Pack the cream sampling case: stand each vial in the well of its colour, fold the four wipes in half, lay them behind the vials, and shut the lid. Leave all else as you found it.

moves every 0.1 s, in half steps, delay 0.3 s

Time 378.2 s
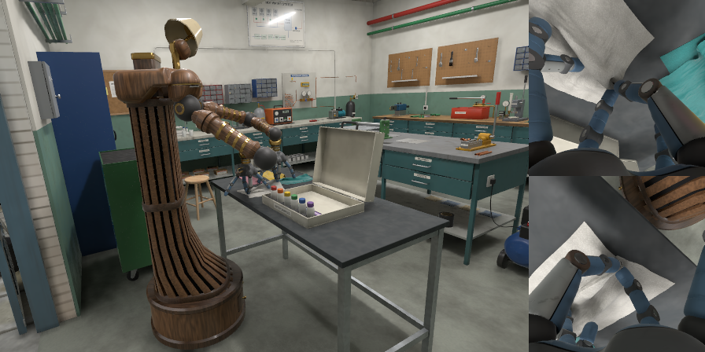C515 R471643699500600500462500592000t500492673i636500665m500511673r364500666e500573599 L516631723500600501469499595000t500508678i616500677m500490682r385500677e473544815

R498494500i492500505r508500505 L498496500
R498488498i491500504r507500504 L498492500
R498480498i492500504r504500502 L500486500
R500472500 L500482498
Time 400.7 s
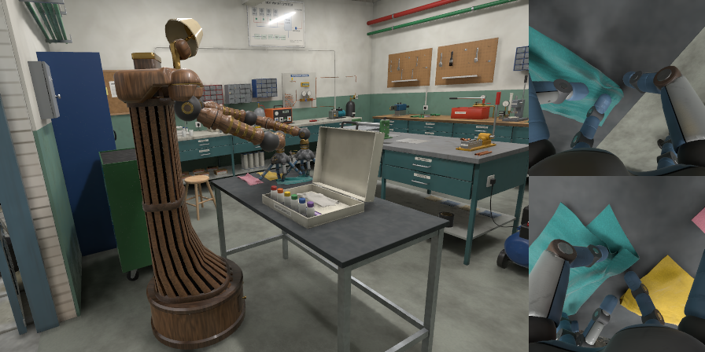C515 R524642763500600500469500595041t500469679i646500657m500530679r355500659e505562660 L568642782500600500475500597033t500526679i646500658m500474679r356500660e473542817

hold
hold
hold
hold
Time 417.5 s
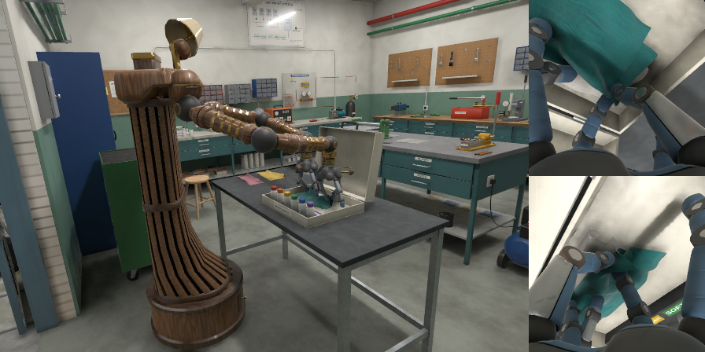C515 R580636633500600500407500463000t500482677i615500677m497501678r376500674e499546569 L557636676500600500405500469000t500500676i615500677m501482676r373500672e497542759

R502498502t500504496i513500493m503496493r486500490 L501498504t500503497i513500493m499509494r495500496
R503498505t500492500i526500485m503520501r479500484 L503498505t500523502i526500485m499493501r487500490
R505496507t500486502i522500487m503530502 L503498505t500528503i522500487m500486503r489500492
R505496505t500484504i516500489m502532503r487500489 L505498507t500524502i516500489m500483505r487500490
R505496505t500492502i509500492m500519502 L505498507t500515501i509500492m500489503r491500493
R505498507m500507500r493500494 L505498507t500506500m500496501
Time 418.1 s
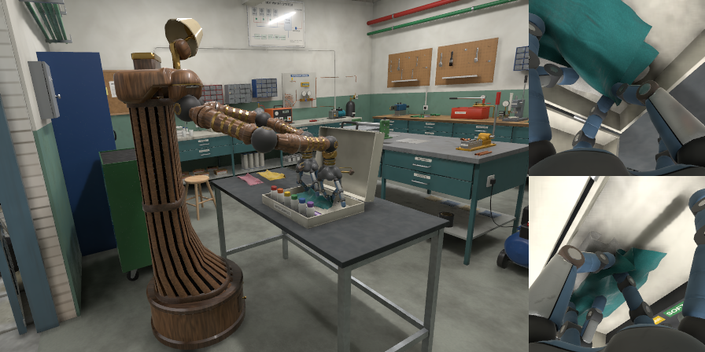C515 R581636633500600500407500463008t500480676i633500668m499508676r366500668e499546571 L558636676500600500405500469011t500512677i633500668m500482674r365500667e497542758

R505498507 L505496505
R505498505r493500494 L507496505
R507496505 L507498507
R505496505r496500497 L505498507
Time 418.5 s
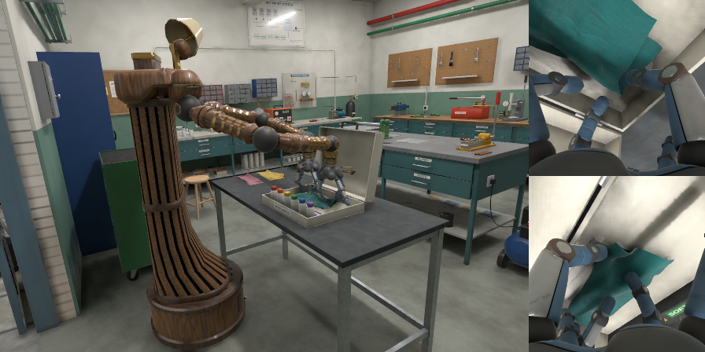C515 R583636634500600500407500463045t500468679i644500659m500532679r361500664e500546572 L559636677500600500405500469044t500532678i644500659m500468678r356500659e497542758

R503496505r498500498 L503498505
R501494504 L501494504
R499488504 L499488504m500499501
R498478502 L497478504
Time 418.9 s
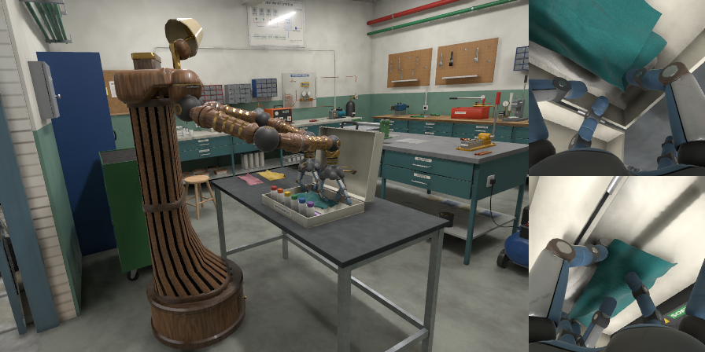C515 R584636635500600500407500463044t500468679i646500657m500532678r355500659e501546574 L561635678500600500405500469044t500532679i646500657m500468678r356500659e498542758

R498466500 L496468501
R496458499 L494458499
R492452499e505476495 L492452499e507474497
R486450496e501474490 L488450496
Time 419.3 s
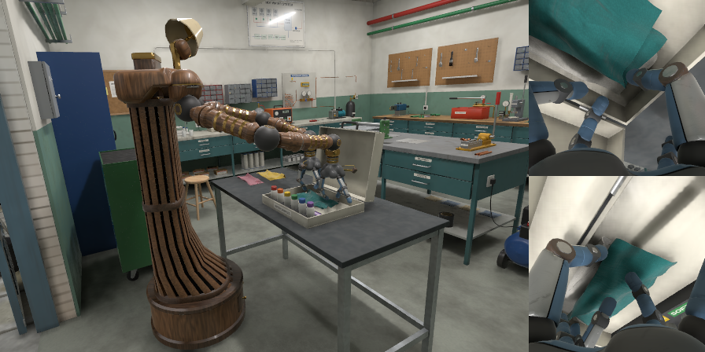C515 R585634635500600500407500463044t500468679i646500657m500532678r354500658e502545574 L562633678500600500405500469045t500532679i646500657m500468679r356500659e498541759

R479452493e496480485 L479454495
R475460490e492488483 L473458494
R475466490e492488483 L473464494
R475472492 L475474494
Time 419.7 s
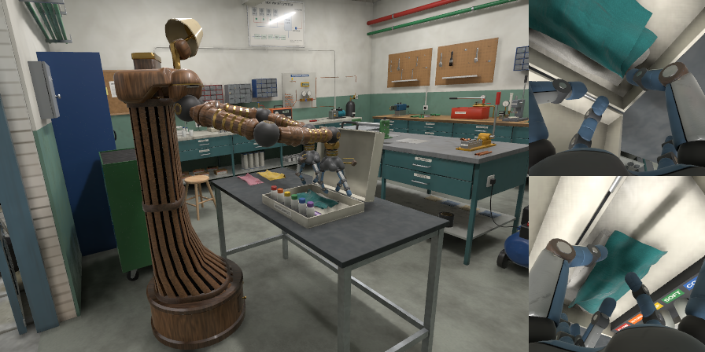C515 R584624635500600500407500463044t500468679i646500657m500532678r354500658e501540570 L561624678500600500405500469045t500532679i646500657m500468679r356500659e499536761

R481480495 L478482497
R488488496 L484488500
R494494499
hold
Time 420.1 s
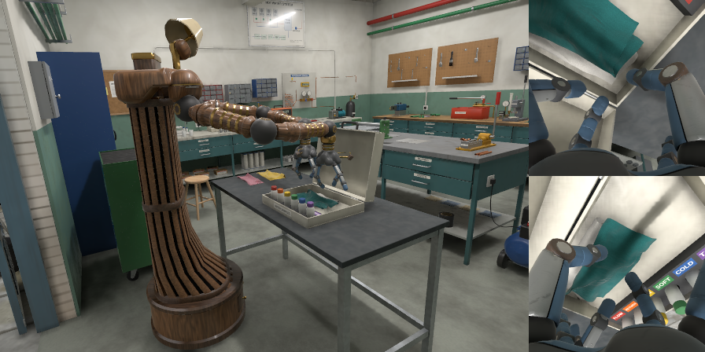C515 R579617632500600500407500463044t500468679i646500657m500532678r354500658e499537565 L555616676500600500405500469045t500532679i646500657m500468679r356500659e499532764

hold
hold
R486492512 L488494510t500496500m500504500
R474488524 L476488523t500496498i499500501m500507497r499500499
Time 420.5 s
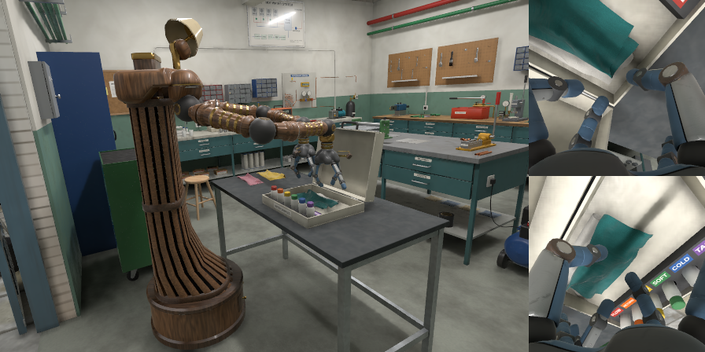C515 R577615632500600500407500463044t500468679i646500657m500532678r354500658e498536564 L554615676500600500405500469045t500532679i646500657m500468679r356500659e499532764

R462480539 L462482541t500499500i501500500m500502500r498500498
R452476551 L450478553t500498499i500500501m500504498e487492563
R442476564 L442476566t500491497i495500504m500513495r501500500e481490576
R438478574 L438478576t500500501i499500501m500499501r497500498e476492579
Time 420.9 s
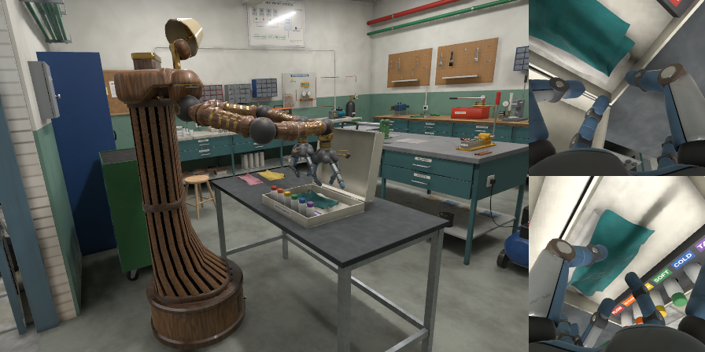C515 R575614634500600500407500463044t500468679i646500657m500532678r354500658e498536563 L551614678500600500405500469039t500529678i646500657m500471679r356500659e498532768

R441486582 L441486582t500496498i499500501m500508497r499500499e469498582
R446494587 L447492585t500504503m500493504e463504583
R450500588 L448498589i504500496m500495502r495500496e460504581
R452500590 L450500592t500503502e456498580
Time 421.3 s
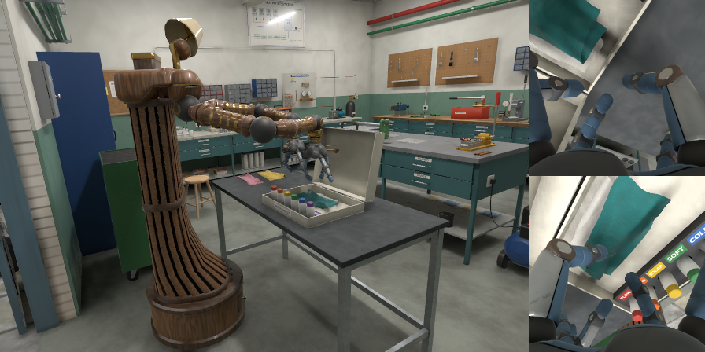C515 R563610648501600500407501463044t500468679i646500657m500532678r354500658e499536565 L540609692501600500405501469025t500524676i641500662m500479675r359500662e494530786

R452500590 L452502592m500497501
R454502590e529508561 L454502592i504500496r498500498
R456504590e529508565 L456504590
R456504590e528508569 L456504590
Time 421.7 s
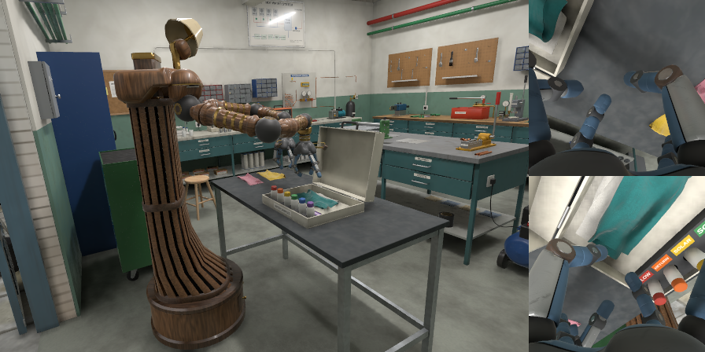C515 R553609667500600500407500463044t500468679i646500657m500532678r354500658e504537574 L529609711501600500405500469035t500528679i643500660m500473679r356500659e484529805

R458504591e526510573 L456506592
R460504591e523510576 L458504593
R460504591e521510578 L460506593
R462506591e518510582 L462508591
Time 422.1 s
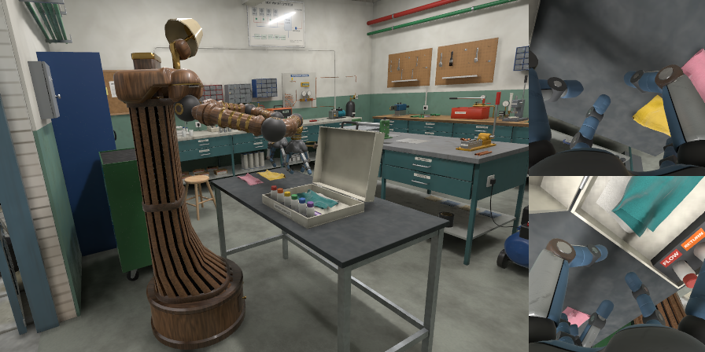C515 R543610687500600500407500463044t500468679i646500657m500532678r354500658e511538588 L519610731500600499405500469036t500528679i642500661m500472679r354500657e471530823

R470508593e515510587 L470508593
R478510594e512510593 L476510595
R482512594e508508592 L481512596
R486514595e504506594 L488512595
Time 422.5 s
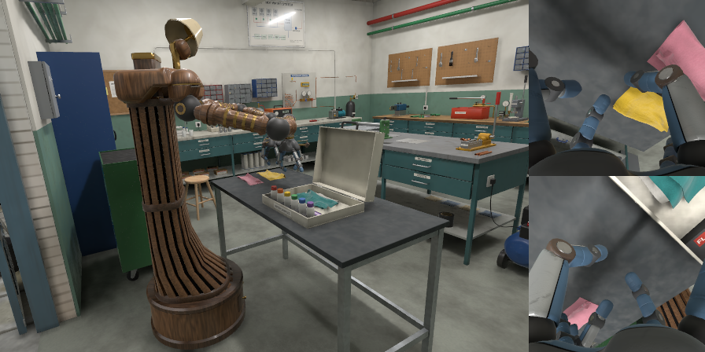C515 R535612708500600500407500463044t500468679i646500657m500532678r354500658e516540605 L511611752500600499405500469036t500528679i642500661m500472679r354500657e454529838

R492514596e500504595 L492514594
R494516594 L494516596
R496518594 L494518596e446494520
R496520594 L496518594
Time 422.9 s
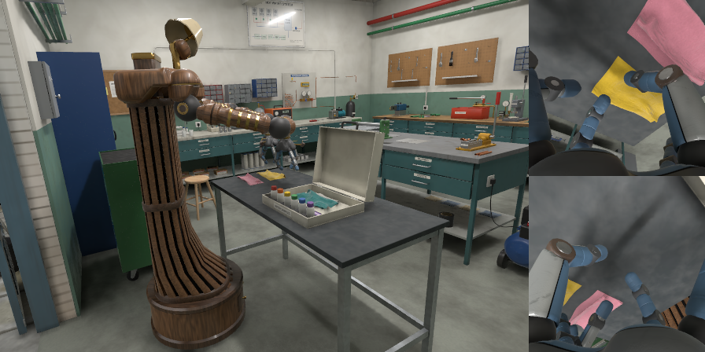C515 R531615732499600499407499463044t500468679i646500657m500532678r354500658e518541632 L507615776500600499405500469036t500528679i642500661m500472679r354500657e432527850

R496520592 L496520594
R496520592 L494522594
R498524593e469500600 L494524594e463504507
R499530589e463498602 L497528590e473502506
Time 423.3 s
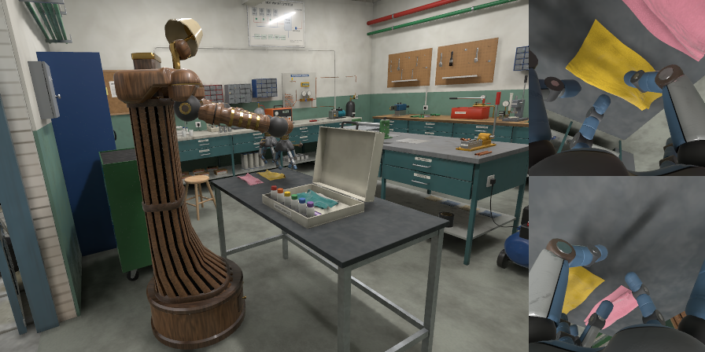C515 R531619751499600499407499463044t500468679i646500657m500532678r354500658e516542648 L506618795500600499405499469036t500528679i642500661m500472679r354500657e423526854

R500530581e457502595 L498530583
R500526569e456502589 L498528570
R500520551 L499520550
R501512533 L499512532
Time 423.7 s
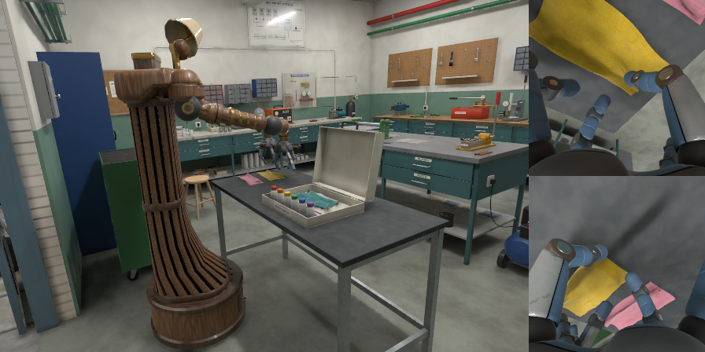C515 R530626774499600499407498463044t500468679i646500657m500532678r354500658e507543676 L506626819499600499405499469036t500528679i642500661m500472679r354500657e411528857

R502504512 L498504516
hold
R499498496 L498498498502500500500
hold
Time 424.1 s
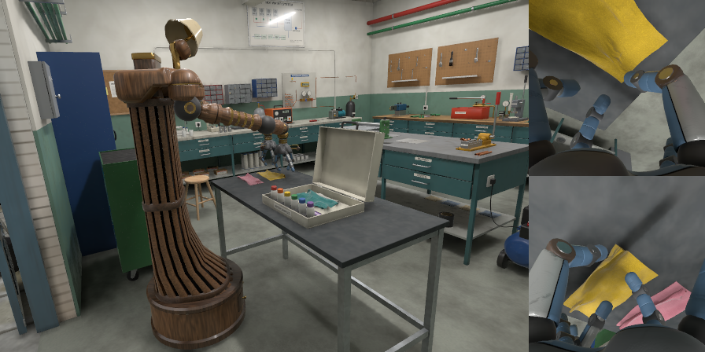C515 R531630785499600499407499463044t500468679i646500657m500532678r354500658e502543685 L506630829500600499405499469036t500528679i642500661m500472679r354500657e409530857

R498498498
hold
R499498496 L499496496
R499498494 L499496494
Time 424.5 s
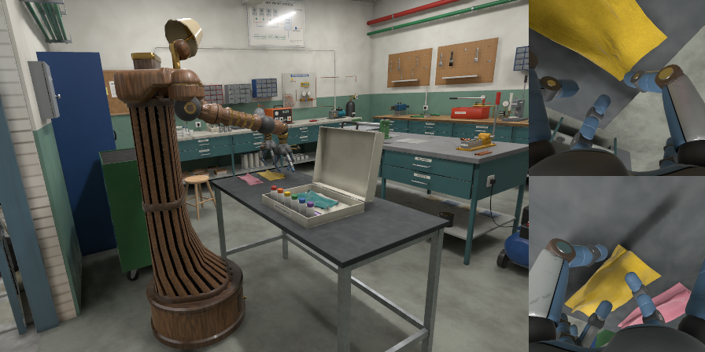C515 R531631785500600500407500463044t500468679i646500657m500532678r354500658e501543685 L506630830499600500405499469036t500528679i642500661m500472679r354500657e409530857

hold
L499498496
hold
hold
R496500497 L498502498t500502500m500498500
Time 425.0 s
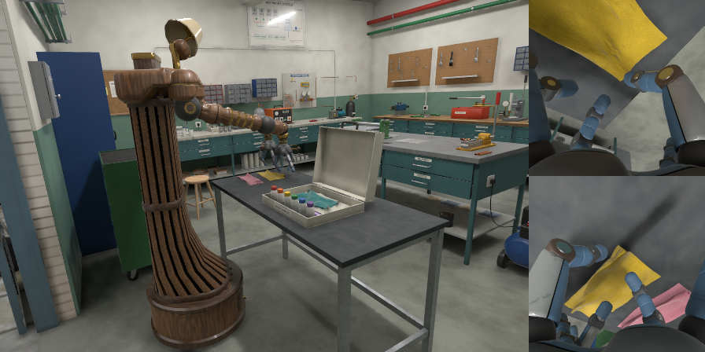C515 R531631785500600500407500463044t500468679i646500657m500532678r354500658e502543685 L506630829499600500405499469036t500528679i642500661m500472679r354500657e410530857

R494504497 L498506498
R490512497 L498512498
R488516496 L496516499
R488518498 L496520499
R488520498 L496522501
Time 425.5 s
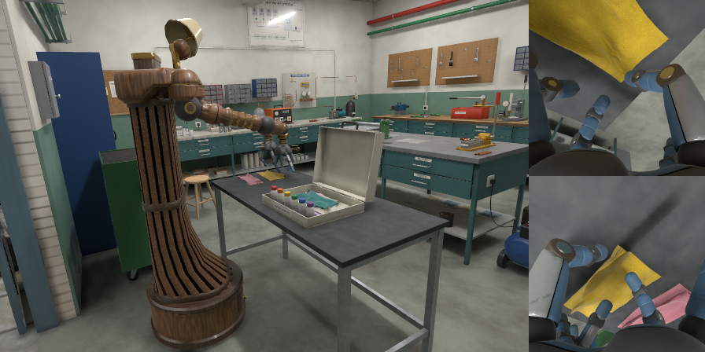C515 R530632785500600500407500463044t500468679i646500657m500532678r354500658e502544685 L506631829499600500405499469039t500530679i642500661m500471679r354500657e410530857

R488524498 L496522499
R492524499 L498522498
R496522497 L498520498
R496518497 L498518498i507500494e509506497
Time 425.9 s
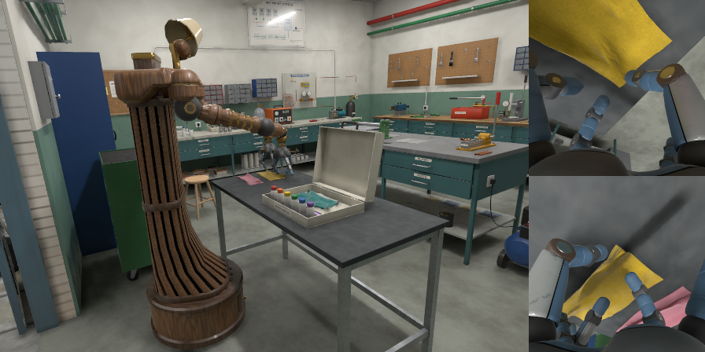C515 R528637785500600500407500463044t500468679i646500657m500532678r354500658e500547685 L505637830499600500405499469040t500530679i642500661m500470679r354500657e410534856

R496514497 L498514498i507500493e509506497
R498508498 L498506498i507500493
R498502498 L498502498i506500494
Li503500497
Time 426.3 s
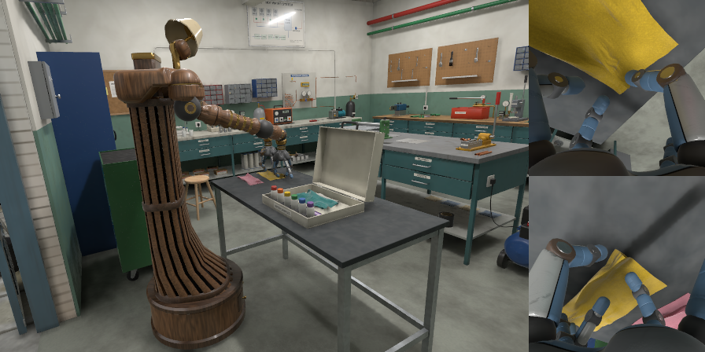C515 R527642785500600500407500463044t500468679i646500657m500532678r354500658e499549686 L505642830499600500405499469040t500530679i644500659m500470679r354500657e410536856

R496498497 Li502500498
L500496498i501500499
Li501500499
hold
hold
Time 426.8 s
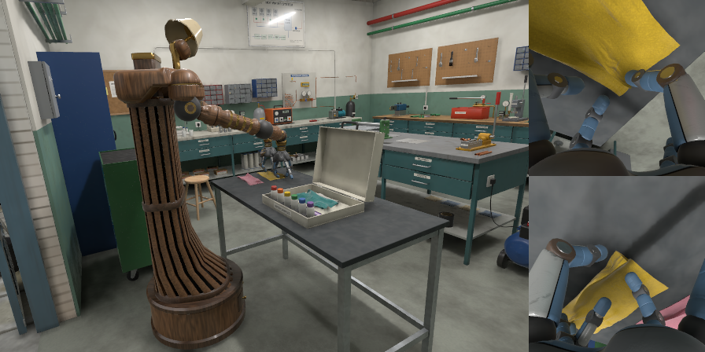C515 R527643785500600500407500463044t500468679i646500657m500532678r354500658e498550686 L505643830499600500405499469040t500530679i645500658m500470679r354500657e410536855

hold
Li502500497
hold
Li503500496
hold
Li505499494
R498500498 L498500498i506499494
R498502498 L498502498i506499493
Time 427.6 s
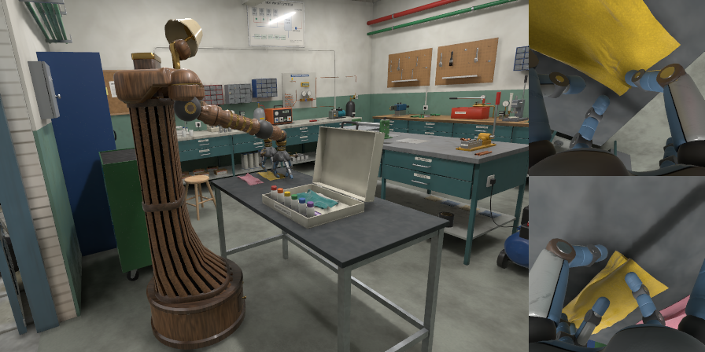C515 R527643785500600500407500463044t500468679i646500657m500532678r354500658e498550686 L505642830500600500405500469040t500530679i642500661m500470679r354500657e410536855

R499502496 Li506500493
R499504496m499500501 L500502498i506500492
Li506500492
R498502498 L498502498i507500491
R498502498 Li507500491
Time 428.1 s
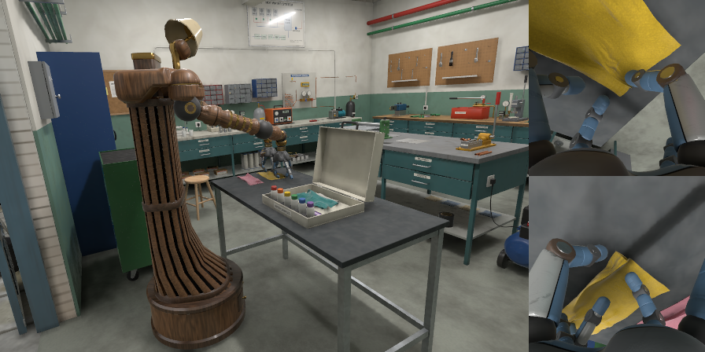C515 R528643785500600500407500463044t500468679i646500657m500532678r354500657e498550687 L505643830500600500405500469040t500530679i644500660m500470679r354500657e410537855

Li508500490
Lt500501501i508500489
Li506500491
Rt500505500m500496500 Lt500496501i501500499m500505500
Li498500502
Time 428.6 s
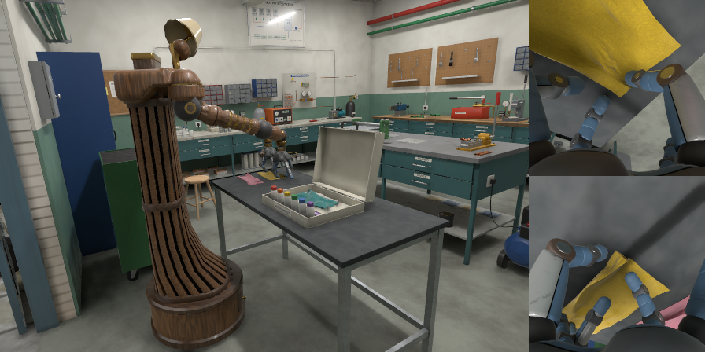C515 R527643785499600500407499463043t500468679i646500657m500531679r354500658e498550687 L505643830499600500405499469039t500529678i647500657m500470679r354500657e411537855

Rt500505500m500495500 Lt500495500i498500502m500505500
Rt500505500m499500500 Lt500495500m500506500
Rt500505500m499501500 Lt500495500m500505500
Rt500505500 Lt500499500m500506500
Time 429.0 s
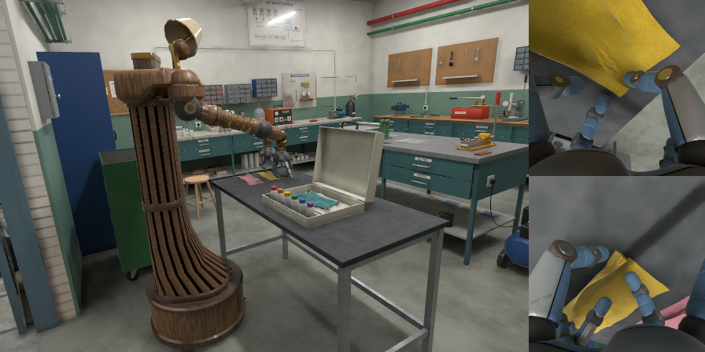C515 R527643785499600500407499463039t500472679i646500657m501530679r354500658e498550687 L505643830499600500405499469034t500527679i647500657m500473679r354500657e411537855

Rt500505500 Lt500501500m500506500
Rt500505500 L500502498m500506500
R499500496t500505500 L500500498m500506499
Rt500506500 Lt500501500m500506499
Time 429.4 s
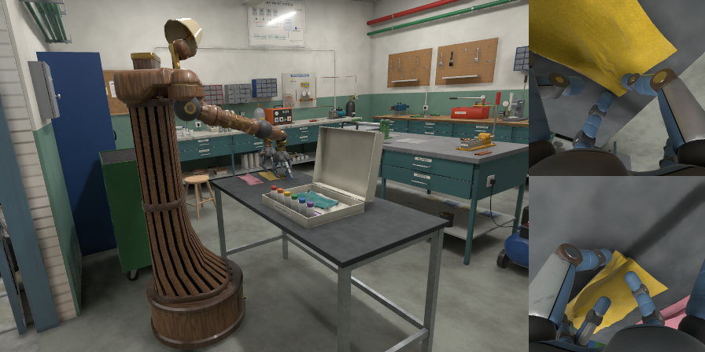C515 R527643785499600500407499463034t500477679i646500657m501531679r354500657e498550687 L505643830499600500405499469024t500522679i645500659m500479679r354500657e411537855

Rt500506500 Lm500506499
R498502498t500506500 Lm500505500
Rt500506499 Lm500505500
Rt500506499 Lm500505500
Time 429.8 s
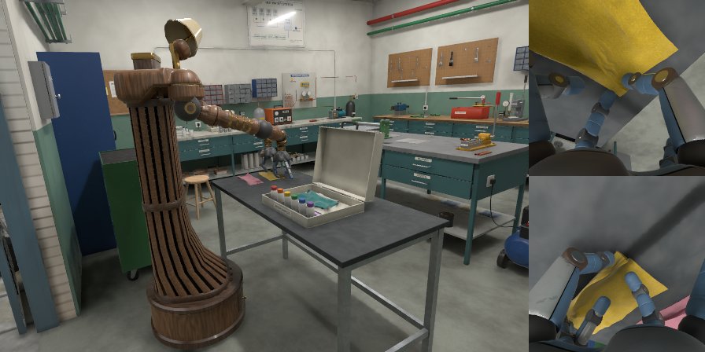C515 R527643785499600500407499463027t500484679i646500657m500531679r354500657e498550687 L505643830499600500405499469018t500524679i645500659m500486679r354500657e411537855

Rt500506499 L498502498m500506501
Rt500505500 Lm500507501
Rt500505500 Lt500499500m500506500
Rt500506501 Lt500491496i499500500m500513490r504500503
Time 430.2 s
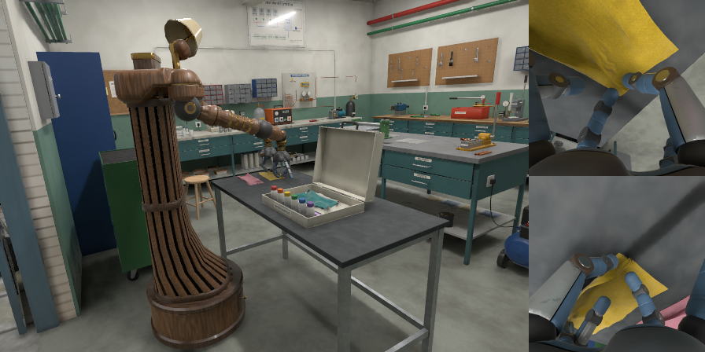C515 R527643785499600500407499463021t500490679i646500657m500531679r354500657e498550687 L505643830499600500405499469014t500524679i645500659m500491679r354500657e411537855

Rt500508496i498500502m500489495r503500502 L496504497t500484492i496500503m500523482r507500506
Rt500514489i495500505m500477489r507500506 Lt500480489i493500506m500527477r508500506
Rt500520484i492500506m500469484r508500506 Lt500483491i493500505m500524481r508500506
R499498496t500513489i492500506m500477488r508500506 Li494500504r508500506
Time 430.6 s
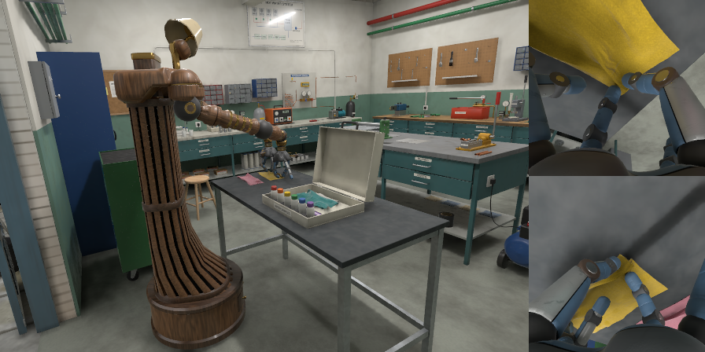C515 R528643785499600500407499463017t500495680i646500657m500532679r354500657e498550687 L505643830500600500405500469005t500522678i644500660m500498679r354500658e411537855

R499498496i492500506m500479489r508500506 Li495500503r508500505
Ri492500506r508500505 L499500496t500485491i492500505r508500505
R496502497i492500505r508500505 Li492500505r508500505
Ri492500505r508500505 L498500498i492500505r508500505
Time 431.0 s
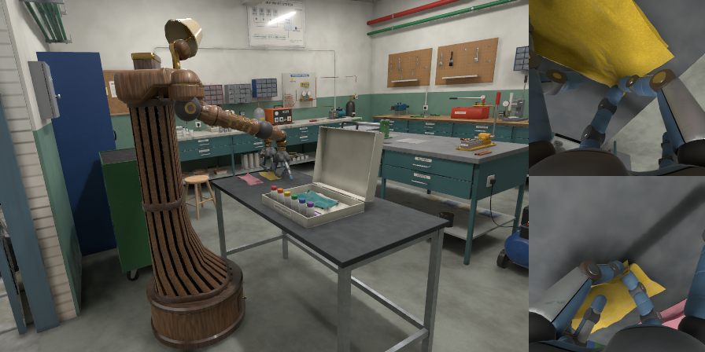C515 R528643785500600500407500463000t500502675i638500664m500521675r362500664e498550687 L505643830499600500405499469000t500518676i633500668m500499677r364500665e411537855

Ri492500505r508500505 Lr508500505
Ri492500505r508500505 L498502498i496500502r508500504
R499502496i491500505r508500504 Lr508500504
Ri493500504r508500504 Lr506500503
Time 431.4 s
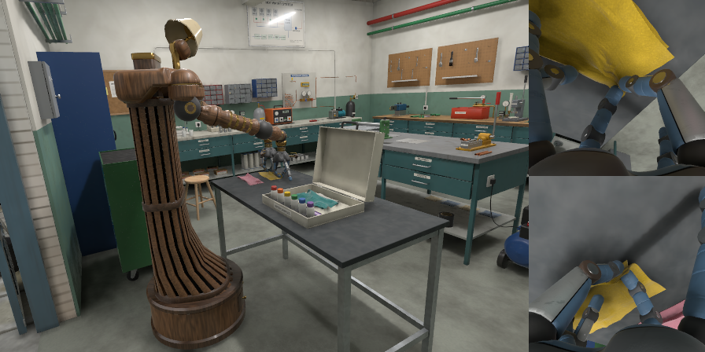C515 R527644785500600500407500463000t500501675i629500670m500521675r371500669e498550687 L505643830499600500405499469000t500518676i625500673m500499677r373500671e411537855

Ri495500502r507500504 Li498500501r504500502
Ri496500502
hold
R499504496 Li498500500
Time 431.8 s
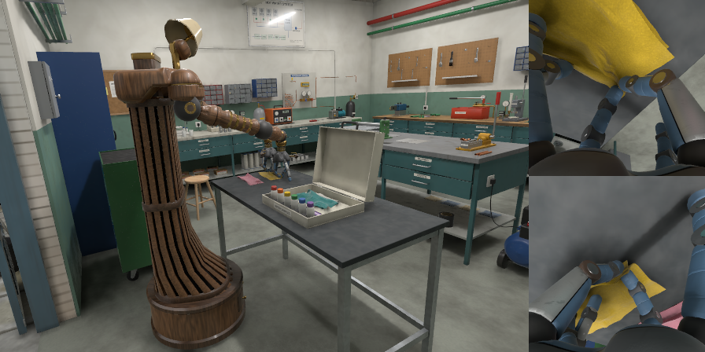C515 R527644785500600500407500463000t500501675i620500675m500521675r379500674e498550687 L505644830499600500405499469000t500518676i621500675m500499677r382500676e411537855

Ri499500500
R499502496 Li498500500
Li498500501
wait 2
L498496498
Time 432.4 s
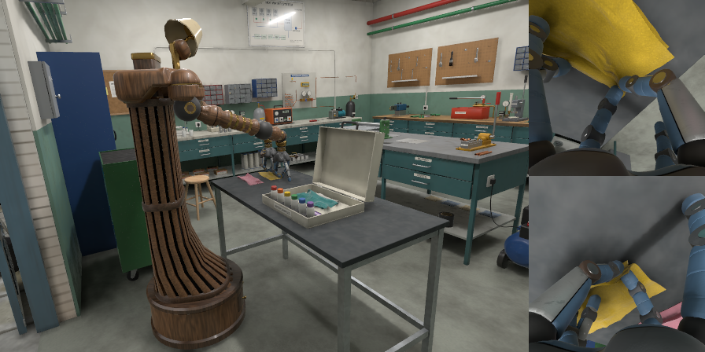C515 R527644785499600501407500463000t500501675i615500677m500521675r382499676e498550687 L505644830499600500405499469000t500518676i617500676m500499677r384500677e411537855

L498492498
L499486496
L499480496
L498476498
L496474497
